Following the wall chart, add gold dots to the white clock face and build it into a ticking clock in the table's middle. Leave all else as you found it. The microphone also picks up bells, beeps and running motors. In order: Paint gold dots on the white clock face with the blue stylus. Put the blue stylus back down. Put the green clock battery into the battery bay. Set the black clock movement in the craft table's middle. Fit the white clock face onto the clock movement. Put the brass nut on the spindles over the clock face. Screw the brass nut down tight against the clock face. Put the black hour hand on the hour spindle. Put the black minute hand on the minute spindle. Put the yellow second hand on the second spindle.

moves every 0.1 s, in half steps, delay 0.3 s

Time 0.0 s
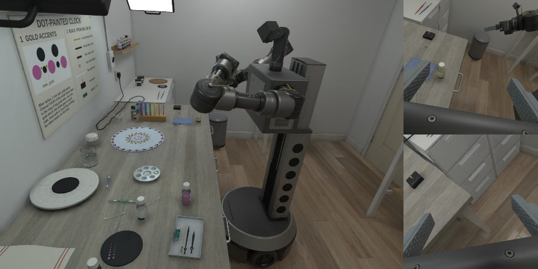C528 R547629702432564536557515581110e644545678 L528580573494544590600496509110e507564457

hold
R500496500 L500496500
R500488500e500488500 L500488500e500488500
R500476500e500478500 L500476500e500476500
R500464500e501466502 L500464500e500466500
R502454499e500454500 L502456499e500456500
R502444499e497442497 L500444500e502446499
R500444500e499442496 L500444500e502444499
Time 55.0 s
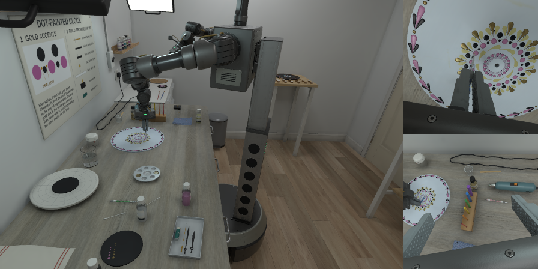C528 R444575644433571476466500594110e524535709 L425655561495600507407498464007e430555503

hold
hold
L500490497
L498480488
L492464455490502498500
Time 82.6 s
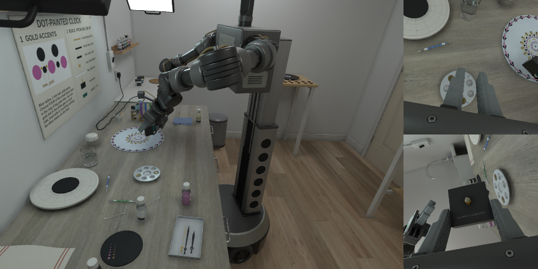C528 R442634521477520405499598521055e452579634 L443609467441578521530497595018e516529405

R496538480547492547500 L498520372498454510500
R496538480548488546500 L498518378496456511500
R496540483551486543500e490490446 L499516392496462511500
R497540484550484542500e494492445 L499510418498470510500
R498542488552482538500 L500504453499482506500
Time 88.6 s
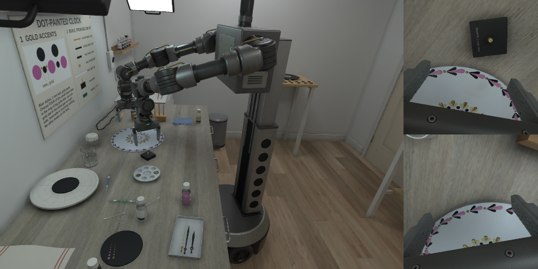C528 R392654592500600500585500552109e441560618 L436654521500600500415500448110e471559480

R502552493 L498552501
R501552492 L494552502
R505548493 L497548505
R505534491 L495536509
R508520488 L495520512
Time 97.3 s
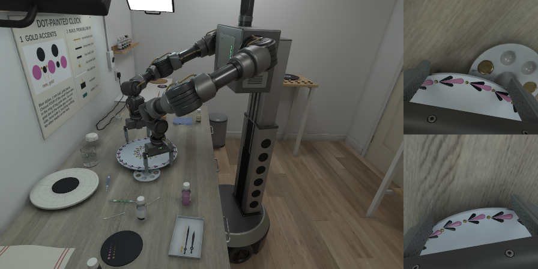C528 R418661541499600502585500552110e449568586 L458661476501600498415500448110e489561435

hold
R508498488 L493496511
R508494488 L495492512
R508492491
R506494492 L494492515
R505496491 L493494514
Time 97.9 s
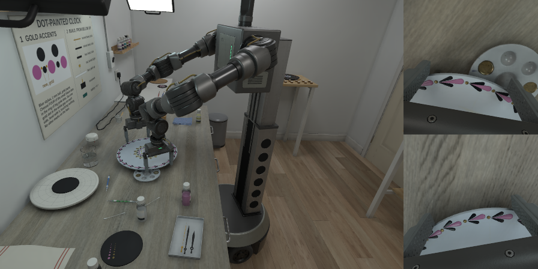C528 R418661541499600502585500552110e449568587 L459661476501600499415500448110e489561435

R501498486 L490496510
R503500482 L492496506
R509500482 L497496505
R514498486 L500496510
R514498491 L501496514
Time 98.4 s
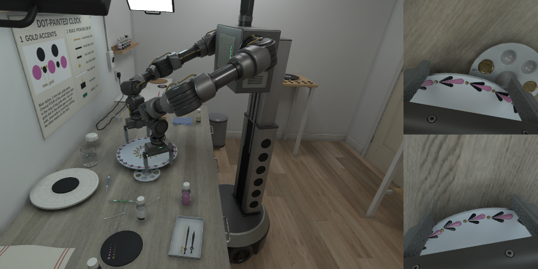C528 R418660541499600502585500552110e448568587 L458661476501600498415500448110e488560435

R511498494 L497496518
R505500493 L491496518
R501498489 L487496513
R501498486 L489496509
R504498483 L492496506
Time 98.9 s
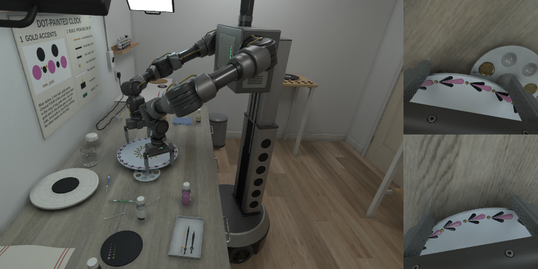C528 R419661541499600502585500552110e448568587 L459661476501600498415500448110e489561435

R509500485 L496496508
R510500487 L496498511
R510500490 L496498514
R508502491 L496500514
hold
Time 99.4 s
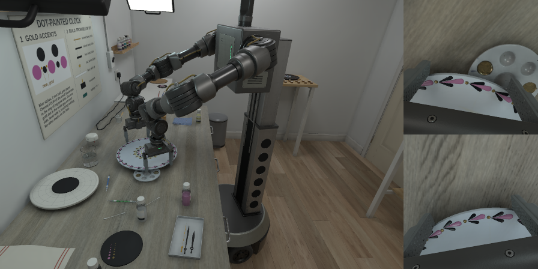C528 R418661541499600502585500552110e449568586 L458661476501600498415500448110e489561435

R507504489 L495500512
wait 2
R507498489 L495496512
R507494489 L495492512
R504492486 L490492510
R503494485 L489492509
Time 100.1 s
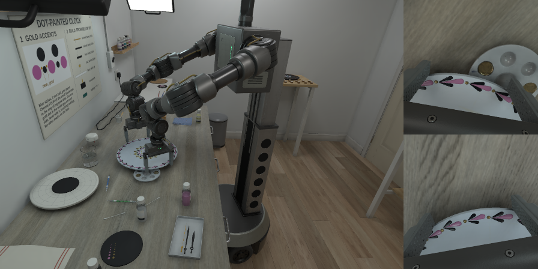C528 R418661541499600501585500553110e449568586 L459661476501600498415500448110e489561435

R509496485 L495494509
R513498487 L500496510
R514500491 L501496514
R511500494 L497496518
R505498496 L492496519
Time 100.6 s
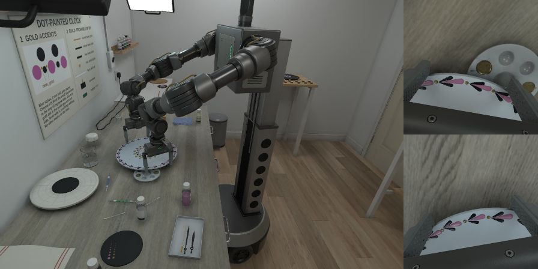C528 R418660541499600502585500552110e449568586 L458661476501600498415500448110e489561435

R499498493 L487496516
R500498487 L488496510
R503498482 L491496505
R509498482 L497496505
R513498484 L499496508
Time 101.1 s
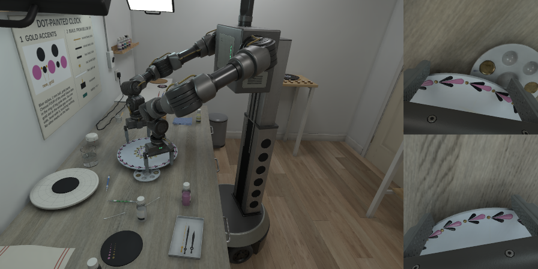C528 R418661542499600502585500552110e448568588 L459661477501600498415500448110e489561435

R512500490 L499496514
R509500492
R506500492 L493498516
R504500489
R504502489 L492500512
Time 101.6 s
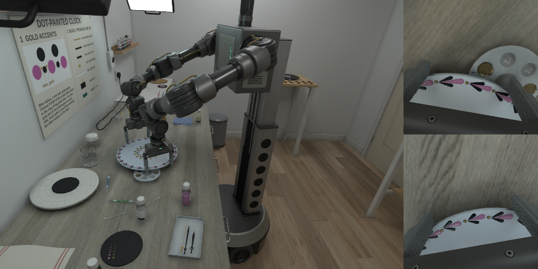C528 R419661541499600502585500552110e449568587 L459661476501600498415500448110e489561435

R505504488
hold
L493500511
hold
hold
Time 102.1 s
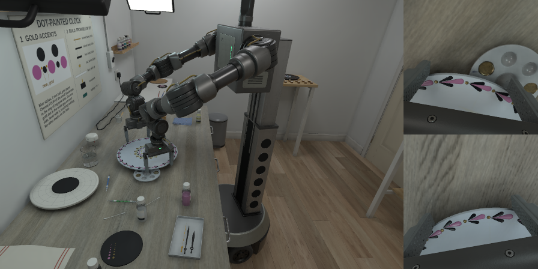C528 R419661541499600502585500552110e449568587 L459661476501600498415500448110e489561435

hold
hold
R505500488 L493498511
R505498488 L493496511
R505494488 L493492511
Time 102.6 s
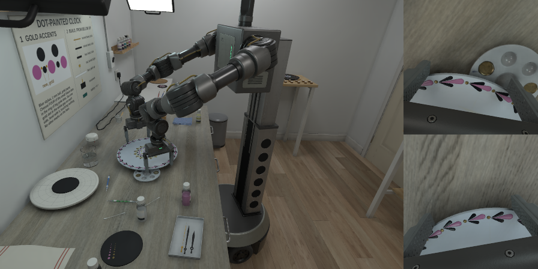C528 R419661541499600501585500552110e449568587 L459661476501600499415500448110e489561435

R507492489 L495488512
L495490512
R505496488
L492496509
R506498485
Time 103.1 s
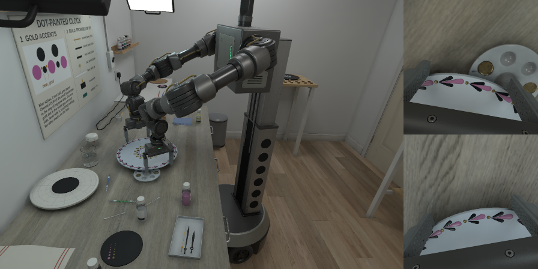C528 R418661541499600502585500552110e448568587 L459661476501600498415500448110e489561435

R509496485 L495494509
R511496488 L499494511
hold
R509498492 L497496515
L494496515
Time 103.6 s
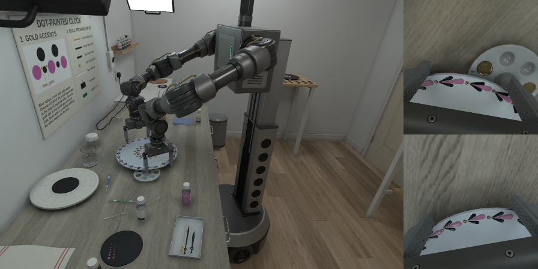C528 R418660541499600502585500552110e449568586 L458661476501600498415500448110e489561435

R506498492 L493494516
R502496490 L490494513
L489494512
R503498485
L492494509
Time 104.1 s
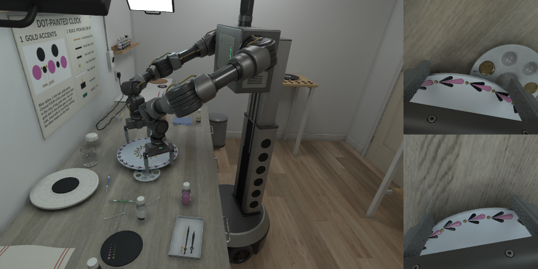C528 R419661541499600502585500552110e448568587 L459661477501600498415500448110e489561435

R506498485 L494494508
R509496485
R510496487 L498496510
hold
R510498490 L497496513
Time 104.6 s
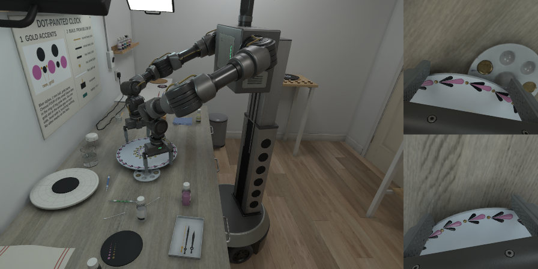C528 R418661541499600502585500552110e448568587 L458661476501600498415500448110e489561435

L496494514
R508498491 L494494515e494492502
R505496491
hold
R504496489 L492494512
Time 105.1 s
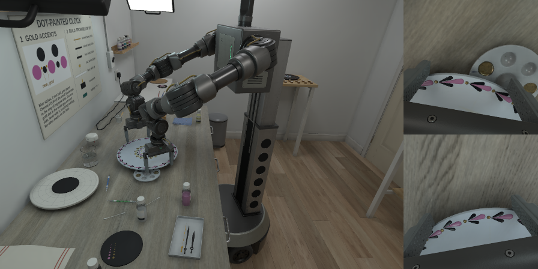C528 R419661541499600502585500552110e448568587 L459661476501600498415500448110e489561435

R505498488
L493496511
R507498486
hold
hold
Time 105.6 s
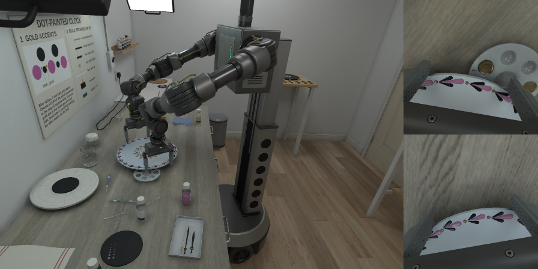C528 R418660541499600502585500552110e448568587 L458661476501600498415500448110e488560435

hold
hold
R508498488 L495498512
R508500488
R507502486 L495500512
R505502488
L495498512
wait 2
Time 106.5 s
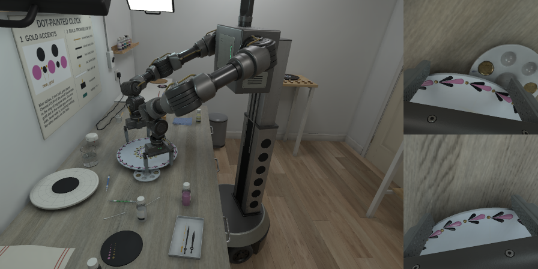C528 R419661541499600502585500552110e448569587 L458661476501600498415500448110e488560435

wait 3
R507502489 L493500514
R505506493 L490504516
R495504504 L482502528
R486500517 L472498541
R478498526 L467494551
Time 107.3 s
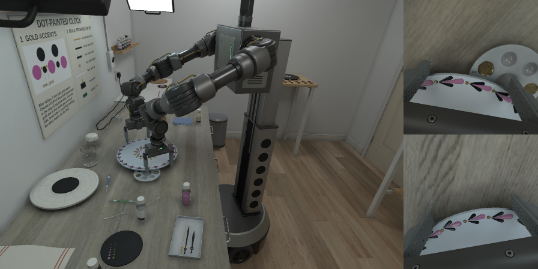C528 R418662541499600502585500552110e449569587 L458662476501600498415500448110e488561435

R477498529 L465494552
R478498526 L467494551
R482498522 L468496547
R490500510 L477500535
R499502498 L487502521
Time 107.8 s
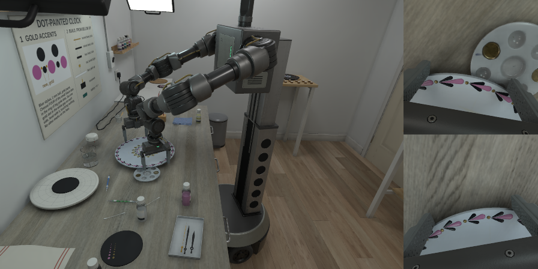C528 R414663548499600502585500552110e447569591 L454663483501600498415500448110e484562443

R502502493 L495500509
R503500495 L498496504
R502500499 L500496500
R498498501 L503496497
R497498503
